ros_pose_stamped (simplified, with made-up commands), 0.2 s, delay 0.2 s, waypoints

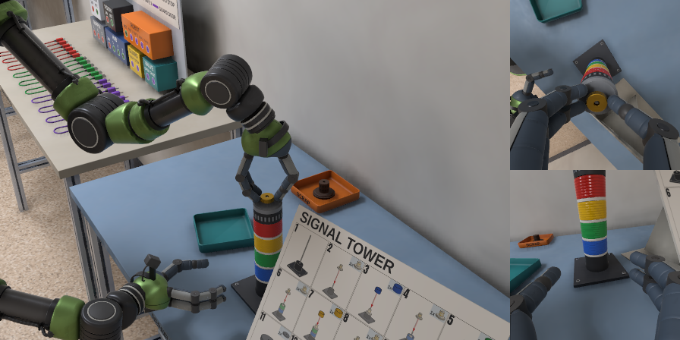R 548 -132 76, 93 35 -8, 35 -94 1, 85, tips 0 -52 145, 12 50 147, -12 50 147. L 664 -85 241, -3 0 -100, 98 -18 -3, 25, tips 0 24 145, 12 -18 146, -12 -18 146. Base. Camera 652 -1174 923, -1 87 -50, 100 -1 -3
right_pose: {position: {x: 0.5478, y: -0.1315, z: 0.0760}, orientation: {x: -0.722, y: -0.134, z: -0.669, w: 0.116}}
right_gripper: {position: 0.0848}
right_thumb: {thumb_x: 0.0000, thumb_y: -0.0516, thumb_z: 0.1452}
right_index: {index_x: 0.0115, index_y: 0.0502, index_z: 0.1465}
right_middle: {middle_x: -0.0115, middle_y: 0.0504, middle_z: 0.1467}
left_pose: {position: {x: 0.6642, y: -0.0851, z: 0.2413}, orientation: {x: -0.768, y: -0.641, z: 0.010, w: 0.009}}
left_gripper: {position: 0.0248}
left_thumb: {thumb_x: 0.0000, thumb_y: 0.0239, thumb_z: 0.1452}
left_index: {index_x: 0.0115, index_y: -0.0177, index_z: 0.1463}
left_middle: {middle_x: -0.0115, middle_y: -0.0182, middle_z: 0.1458}
base: {forward: 0.0000, left: 0.0000, turn_left: 0.000}

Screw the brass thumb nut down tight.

right_pose: {position: {x: 0.5476, y: -0.1319, z: 0.0761}, orientation: {x: -0.724, y: -0.132, z: -0.667, w: 0.117}}
right_thumb: {thumb_x: 0.0000, thumb_y: -0.0516, thumb_z: 0.1450}
right_index: {index_x: 0.0115, index_y: 0.0513, index_z: 0.1465}
right_middle: {middle_x: -0.0115, middle_y: 0.0512, middle_z: 0.1463}
left_pose: {position: {x: 0.6642, y: -0.0860, z: 0.2415}, orientation: {x: -0.489, y: -0.872, z: 0.010, w: 0.007}}
left_gripper: {position: 0.0326}
left_thumb: {thumb_x: 0.0000, thumb_y: 0.0257, thumb_z: 0.1457}
left_index: {index_x: 0.0115, index_y: -0.0232, index_z: 0.1462}
left_middle: {middle_x: -0.0115, middle_y: -0.0242, middle_z: 0.1468}
base: {forward: 0.0000, left: -0.0001, turn_left: 0.000}
